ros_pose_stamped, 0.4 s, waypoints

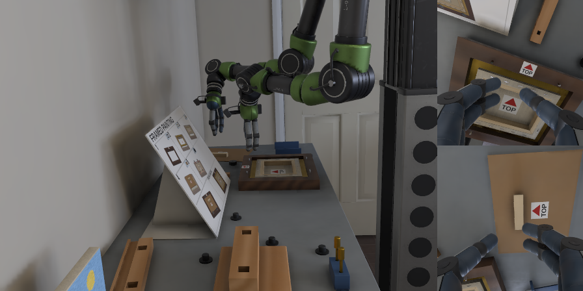R 489 -384 117, -1 0 -100, -17 -99 0, 32, tips 0 -25 145, 12 24 147, -12 24 146. L 350 -124 120, 0 0 -100, 22 -98 0, 24, tips 0 21 145, 12 -20 147, -12 -20 146. Base. Camera 305 1280 476, 10 -96 -24, -99 -9 -6
right_pose: {position: {x: 0.4889, y: -0.3842, z: 0.1169}, orientation: {x: 0.996, y: -0.085, z: -0.006, w: 0.000}}
right_gripper: {position: 0.0317}
right_thumb: {thumb_x: 0.0000, thumb_y: -0.0248, thumb_z: 0.1452}
right_index: {index_x: 0.0115, index_y: 0.0241, index_z: 0.1466}
right_middle: {middle_x: -0.0115, middle_y: 0.0240, middle_z: 0.1461}
left_pose: {position: {x: 0.3504, y: -0.1239, z: 0.1195}, orientation: {x: 0.994, y: 0.111, z: 0.000, w: 0.001}}
left_gripper: {position: 0.0243}
left_thumb: {thumb_x: 0.0000, thumb_y: 0.0212, thumb_z: 0.1455}
left_index: {index_x: 0.0115, index_y: -0.0203, index_z: 0.1469}
left_middle: {middle_x: -0.0115, middle_y: -0.0201, middle_z: 0.1463}
base: {forward: 0.0000, left: 0.0000, turn_left: 0.000}

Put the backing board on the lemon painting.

right_pose: {position: {x: 0.4915, y: -0.4052, z: 0.0259}, orientation: {x: 0.994, y: -0.108, z: -0.001, w: 0.003}}
right_thumb: {thumb_x: 0.0000, thumb_y: -0.0241, thumb_z: 0.1453}
right_index: {index_x: 0.0115, index_y: 0.0233, index_z: 0.1467}
right_middle: {middle_x: -0.0115, middle_y: 0.0232, middle_z: 0.1460}
left_pose: {position: {x: 0.3498, y: -0.1238, z: 0.1198}, orientation: {x: 0.994, y: 0.111, z: -0.001, w: 0.001}}
left_gripper: {position: 0.0246}
left_thumb: {thumb_x: 0.0000, thumb_y: 0.0215, thumb_z: 0.1458}
left_index: {index_x: 0.0115, index_y: -0.0207, index_z: 0.1470}
left_middle: {middle_x: -0.0115, middle_y: -0.0200, middle_z: 0.1470}
base: {forward: 0.0001, left: -0.0001, turn_left: 0.000}
